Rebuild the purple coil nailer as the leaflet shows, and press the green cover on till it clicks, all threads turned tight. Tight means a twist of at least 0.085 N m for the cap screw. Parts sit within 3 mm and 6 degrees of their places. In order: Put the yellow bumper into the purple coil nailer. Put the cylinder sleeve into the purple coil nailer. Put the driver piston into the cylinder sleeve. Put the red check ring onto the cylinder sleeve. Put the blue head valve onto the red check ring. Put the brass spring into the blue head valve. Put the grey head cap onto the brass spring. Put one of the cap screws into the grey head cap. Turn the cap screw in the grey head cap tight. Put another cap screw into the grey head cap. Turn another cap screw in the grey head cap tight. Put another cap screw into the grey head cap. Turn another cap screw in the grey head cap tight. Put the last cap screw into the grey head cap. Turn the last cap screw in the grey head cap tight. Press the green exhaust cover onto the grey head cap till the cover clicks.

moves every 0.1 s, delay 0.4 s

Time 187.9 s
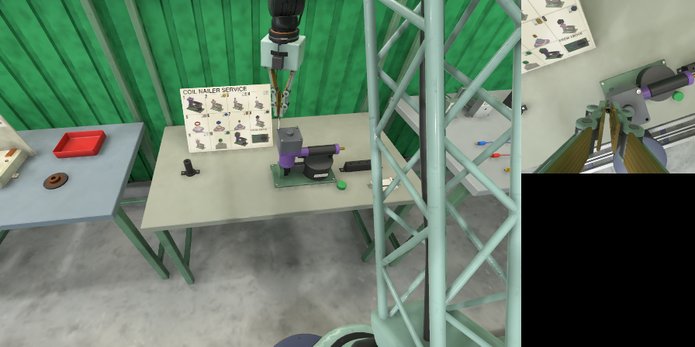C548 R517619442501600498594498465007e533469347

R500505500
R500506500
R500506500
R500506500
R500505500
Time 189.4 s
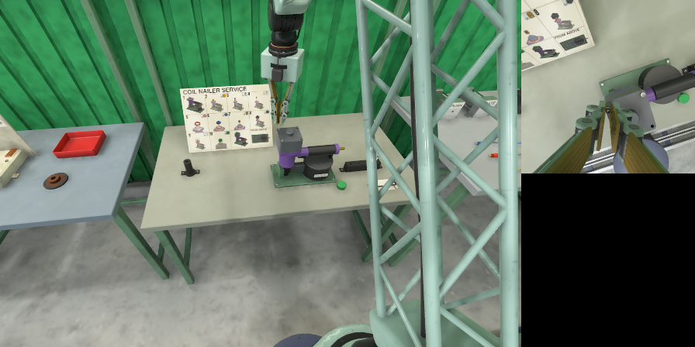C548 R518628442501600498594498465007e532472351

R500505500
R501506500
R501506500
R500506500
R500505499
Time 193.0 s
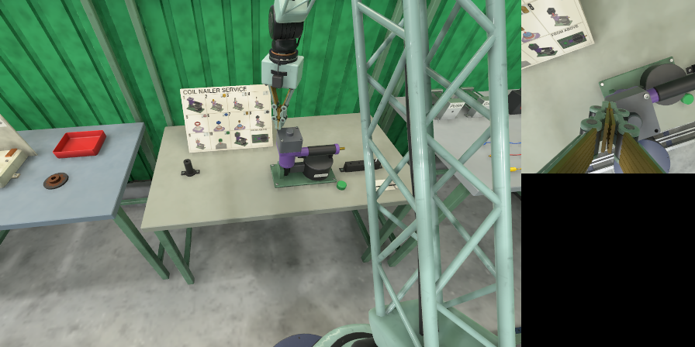C548 R518633442500600498594499465000e532474354

R500503501
R501503502
hold
R501503501
R501503500
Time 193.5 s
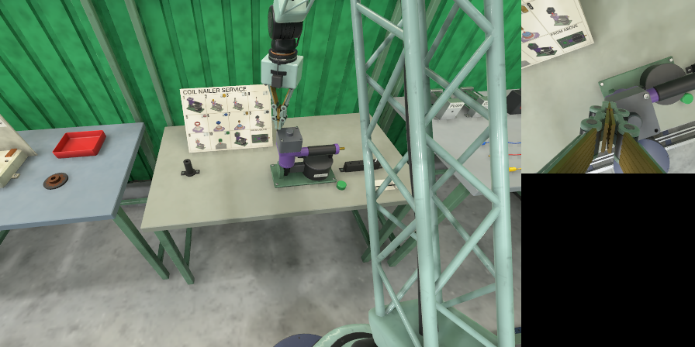C547 R518633442501600497594498465000e532475354

R502502499
hold
R501503498
R499503498
R499503497
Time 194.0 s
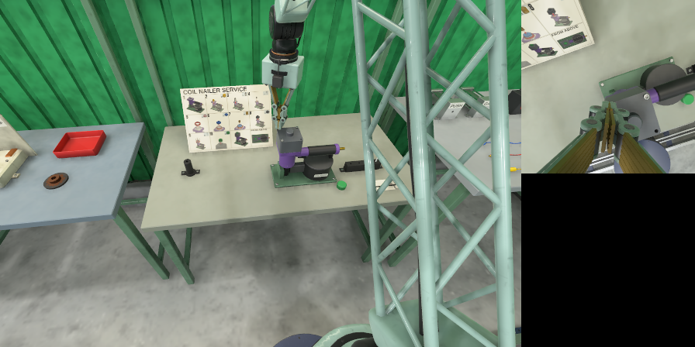C547 R518633442500600498594499465000e533474354

R498503497
R497503498
R497503499
R497503499
hold
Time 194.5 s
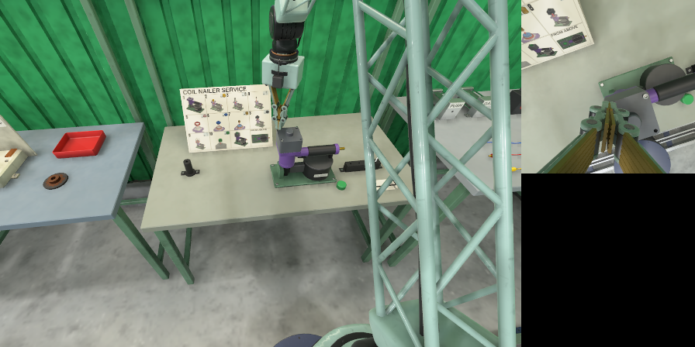C548 R518633442500600498594499465000e533474353

hold
hold
R500503501
R499503502
R499503503
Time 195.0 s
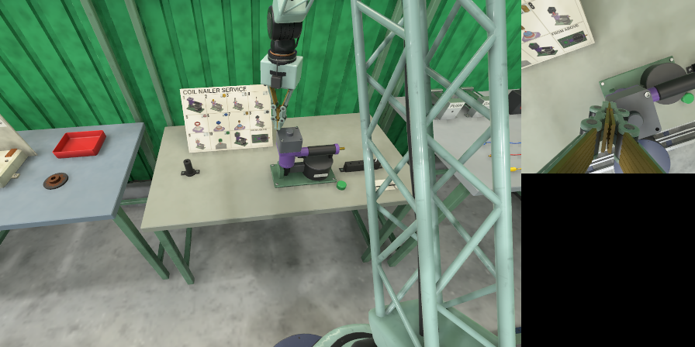C548 R517633441501600498594499465000e532474353

R500503503
R501503504
R502503504
R502503504
R503503503
hold
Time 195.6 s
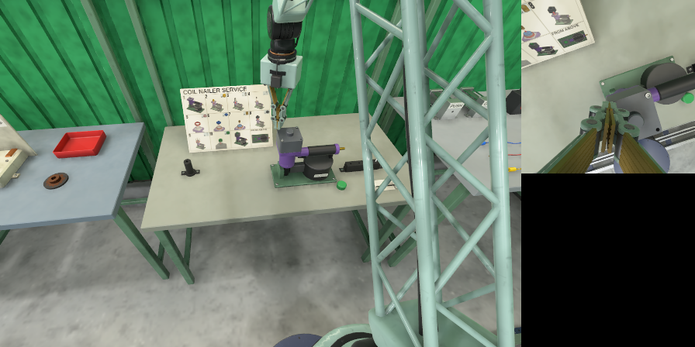C547 R517633442501600497594498465000e532475354

R502502502
R501502501
hold
R501502500
R502502499
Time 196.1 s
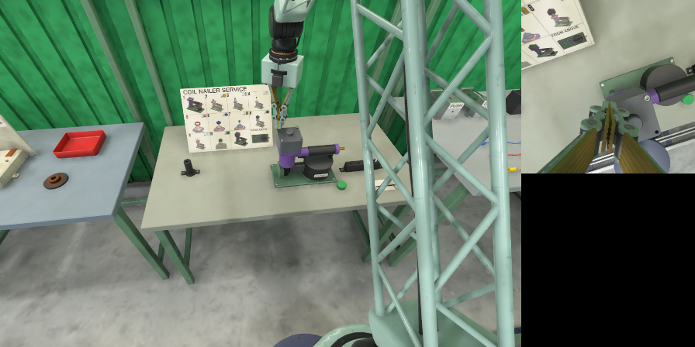C547 R518633443500600497594499465000e533475355

R502503498
R502503498
R501502497
R501502497
R501503496
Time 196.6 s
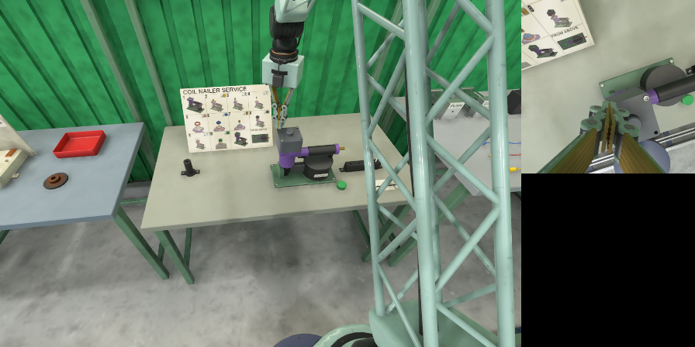C547 R518633443500600498594499465000e533474354

R500503497
hold
R499503498
hold
hold
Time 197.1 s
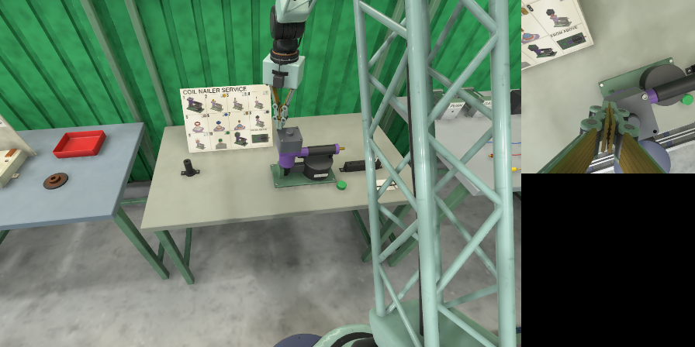C547 R518633442500600498594499465000e533474353

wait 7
R500504499
hold
R499503499
hold
R498503498
hold
R497503498
R496503498
hold
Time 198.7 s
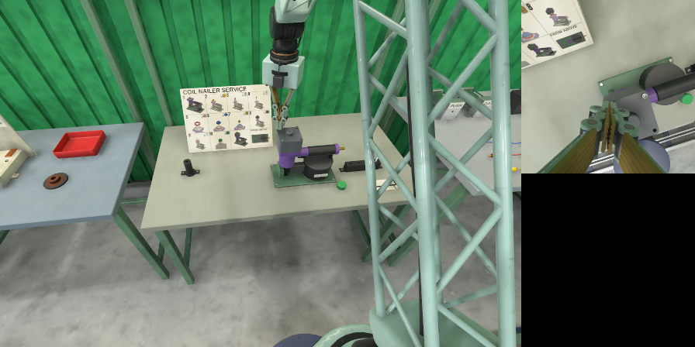C548 R518633442501600498594499465000e533474353

hold
R499503500
hold
R500503501
R499503502
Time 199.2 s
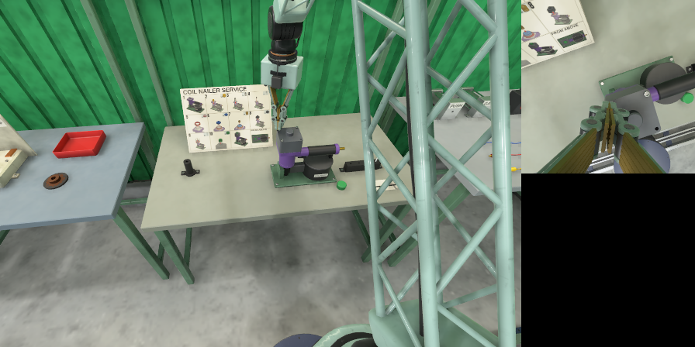C547 R517633441501600498594499465000e532474353

hold
R499503503
R499503503
R499503503
hold
R500503503
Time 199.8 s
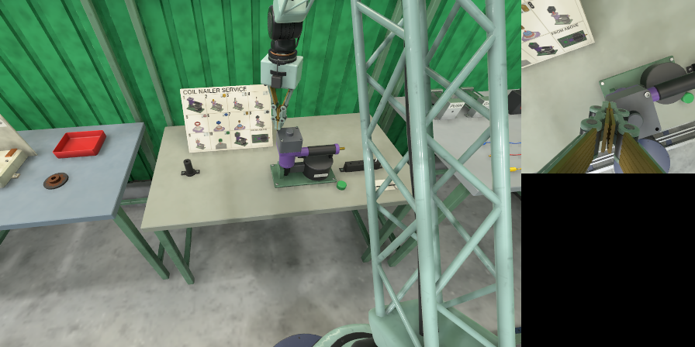C547 R517633442501600497594499465000e532474354

R501503504
hold
R501502503
R502502503
R503502502
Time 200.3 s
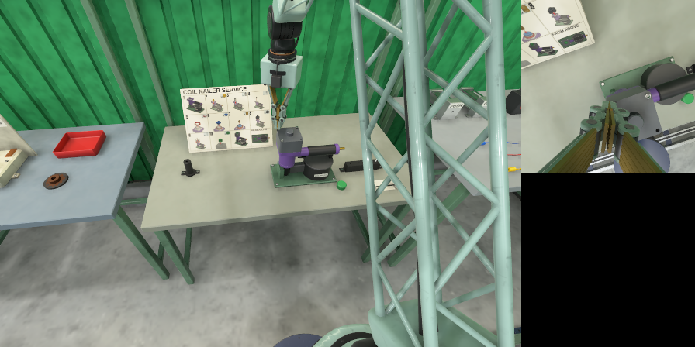C547 R517633442501600497594498465000e532475354

R503503501
R503502500
R502502499
R502502498
R501503497
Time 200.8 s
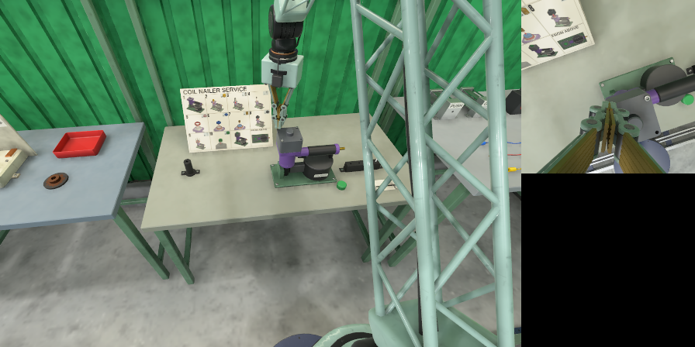C547 R518633443500600497594499465000e533475355

R500503497
R500502497
hold
R500503498
hold
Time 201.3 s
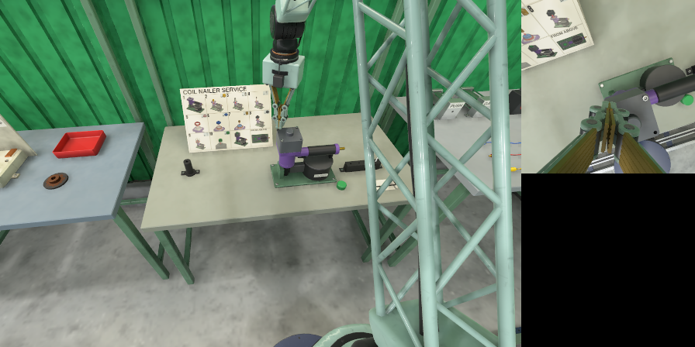C548 R518633443500600498594499465000e533474354

hold
R499503498
R498503497
R497503497
R497503498
R497503499
hold
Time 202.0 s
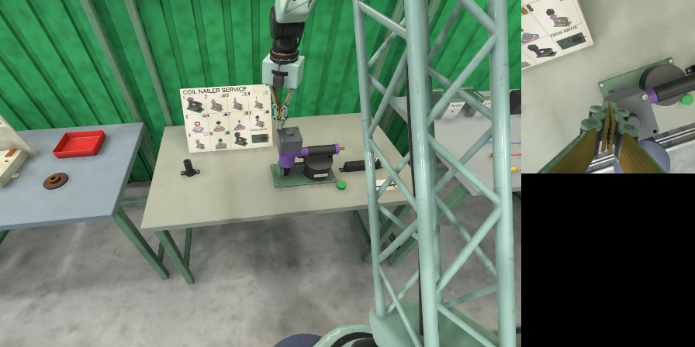C548 R518633442500600498594499465000e533474353

hold
hold
R500503501
R500503501500502500500
hold
